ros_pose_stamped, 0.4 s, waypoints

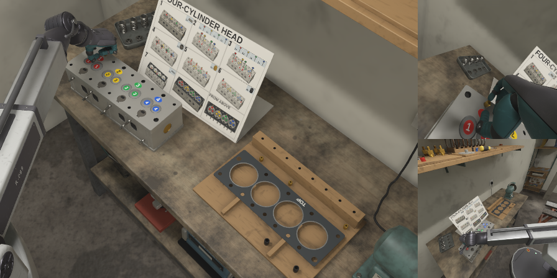R 554 607 113, 1 0 -100, 97 25 1, 8, tips 17 28 104, 18 67 105, 7 37 86, -9 32 78, -19 32 71. Base. Camera 266 -555 1274, 29 51 -81, 87 -50 0
pose: {position: {x: 0.5538, y: 0.6074, z: 0.1130}, orientation: {x: 0.611, y: 0.792, z: 0.002, w: 0.002}}
gripper: {position: 0.0084}
thumb: {thumb_x: 0.0175, thumb_y: 0.0284, thumb_z: 0.1044}
index: {index_x: 0.0178, index_y: 0.0670, index_z: 0.1051}
middle: {middle_x: 0.0067, middle_y: 0.0366, middle_z: 0.0863}
ring: {ring_x: -0.0088, ring_y: 0.0317, ring_z: 0.0783}
little: {little_x: -0.0186, little_y: 0.0319, little_z: 0.0708}
base: {forward: 0.0000, left: 0.0000, turn_left: 0.000}

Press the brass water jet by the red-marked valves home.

pose: {position: {x: 0.5563, y: 0.6078, z: 0.1127}, orientation: {x: 0.611, y: 0.792, z: 0.002, w: 0.002}}
gripper: {position: 0.0085}
thumb: {thumb_x: 0.0174, thumb_y: 0.0285, thumb_z: 0.1044}
index: {index_x: 0.0178, index_y: 0.0664, index_z: 0.1048}
middle: {middle_x: 0.0066, middle_y: 0.0368, middle_z: 0.0864}
ring: {ring_x: -0.0091, ring_y: 0.0318, ring_z: 0.0778}
little: {little_x: -0.0174, little_y: 0.0326, little_z: 0.0704}
